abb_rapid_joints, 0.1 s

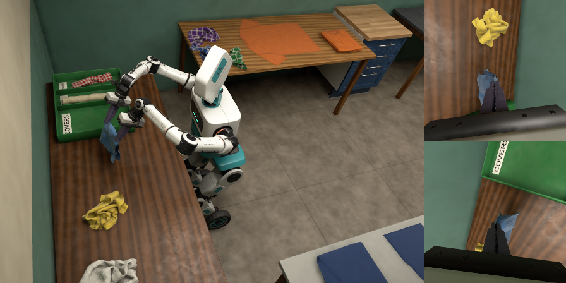R joints 111 26 -87 79 88 -80 -48, 624 -89 258, 50 17 -85, -83 -17 -53, 2. L joints 120 17 -97 82 89 -83 -16, 593 55 261, 53 0 -85, 83 17 52, 3. Torso joints 260. Base. Camera 684 1255 1606, -31 -59 -74, -93 34 12
T_ROB_R: MoveAbsJ [111.2,26.1,-86.5,78.9,88.0,-79.9,-47.6], vmax, fine, tool0;
T_ROB_R: g_MoveTo 2.4;
T_ROB_L: MoveAbsJ [120.4,17.3,-96.7,81.7,89.3,-82.8,-15.8], vmax, fine, tool0;
T_ROB_L: g_MoveTo 2.9;
Set_torso [259.8];
Set_base [0.0,0.0,0.0];

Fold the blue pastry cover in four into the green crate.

T_ROB_R: MoveAbsJ [111.2,26.3,-86.5,79.0,88.0,-79.8,-47.7], vmax, fine, tool0;
T_ROB_R: g_MoveTo 0.0;
T_ROB_L: MoveAbsJ [120.4,17.1,-96.7,81.6,89.3,-82.8,-15.7], vmax, fine, tool0;
T_ROB_L: g_MoveTo 4.4;
Set_base [0.0,0.1,-2.2];
